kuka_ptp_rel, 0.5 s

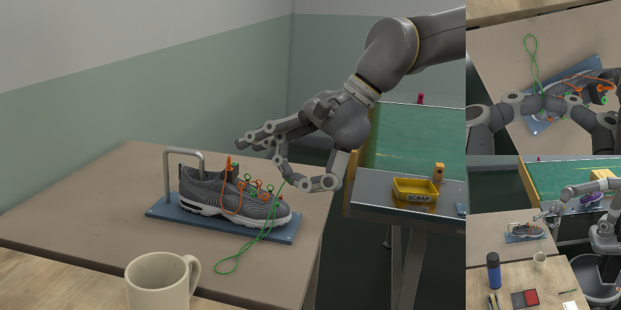R joints 37 -12 39 118 22 52 -20, 553 139 137, 48 32 -82, 88 -24 42, 0, tips 0 -12 158, 30 100 175, 0 9 160, -30 103 173. Torso joints 540. Camera 279 761 452, 49 -79 -37, -85 -53 1

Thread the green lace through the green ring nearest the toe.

PTP_REL {A1 -3.30, A2 7.96, A3 -6.93, A4 3.29, A5 22.42, A6 -11.96, A7 -20.13}
